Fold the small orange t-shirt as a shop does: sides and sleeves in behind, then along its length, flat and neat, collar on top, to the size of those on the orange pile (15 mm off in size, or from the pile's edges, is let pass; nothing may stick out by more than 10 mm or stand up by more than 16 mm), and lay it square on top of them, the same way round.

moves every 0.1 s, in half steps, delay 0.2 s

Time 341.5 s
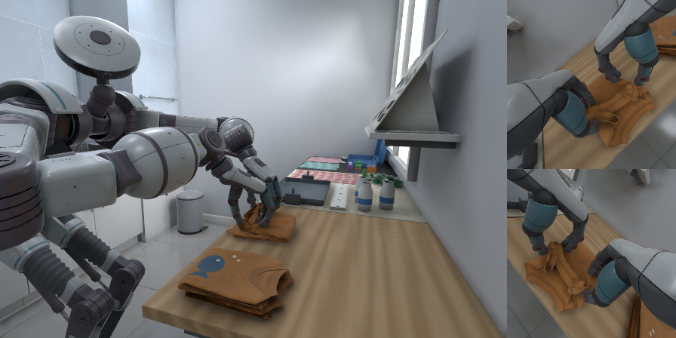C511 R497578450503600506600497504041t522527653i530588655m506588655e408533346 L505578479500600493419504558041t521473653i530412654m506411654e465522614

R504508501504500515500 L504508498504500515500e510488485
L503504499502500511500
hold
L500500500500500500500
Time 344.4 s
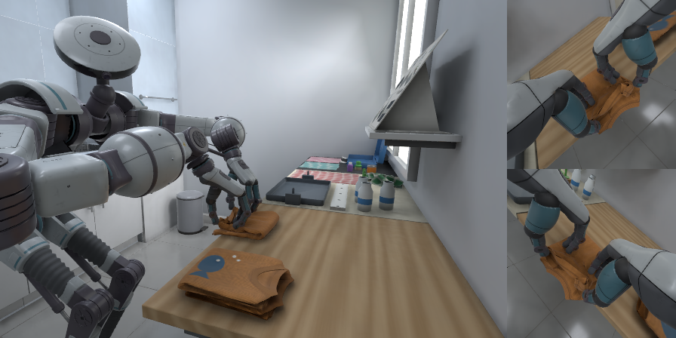C511 R477581457492599509600508504041t522527653i530588655m506588655e406533345 L486581485488599497419492558041t521473653i530412655m506411654e462521618

R485500504 L485500504
R488500504 L488500504
R491500503 L491500503
hold
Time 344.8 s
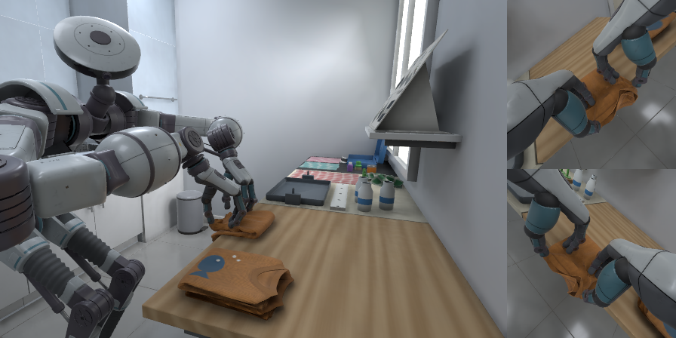C511 R474581458492599509600508504041t522527653i530588655m506588655e406533345 L482581485488599497419492558041t521473653i530412655m506411654e461521619

hold
R500500500
hold
hold
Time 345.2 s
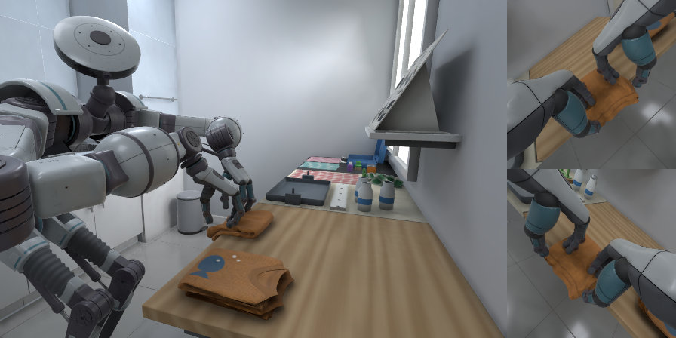C511 R473581458492599509600508504041t522527653i530588655m506588655e405533345 L481581486488599497419492558041t521473653i530412655m506411654e461522620

hold
hold
hold
hold
